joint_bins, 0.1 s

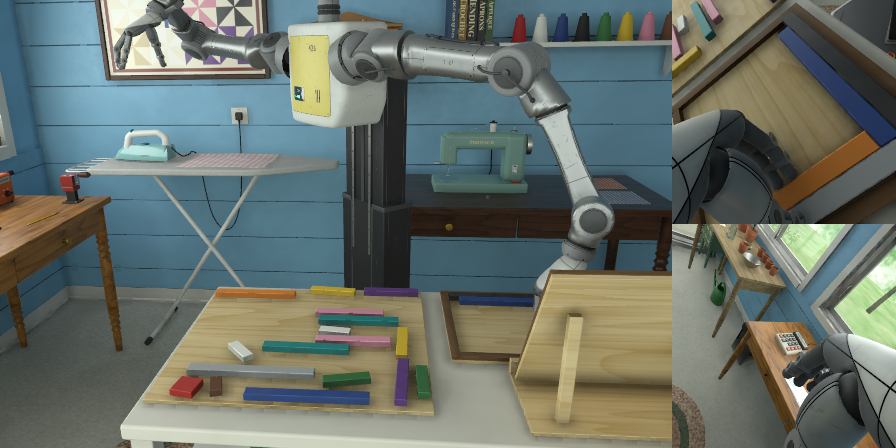R joints 51 85 -12 118 -97 94 -137, 496 -329 548, 0 0 -100, 100 0 0, 104, tips 9 -10 133, 25 112 135, 7 113 135, -11 113 131. L joints -39 87 -59 66 26 40 16, -34 784 33, -28 24 -93, -73 57 37, 29, tips 15 -28 135, 26 -73 135, 7 -74 135, -11 -44 70. Torso joints 868. Base. Camera 947 1423 604, -51 -80 -31, -84 54 -2

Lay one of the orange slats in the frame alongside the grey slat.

128 128 128 128 128 128 128 255 128 128 128 128 128 128 128 128 128 128 128 128 125 131 130 132 129 128 127 71 128 128 128 128 128 128 128 128 128 128 128 128 128 128 128 128
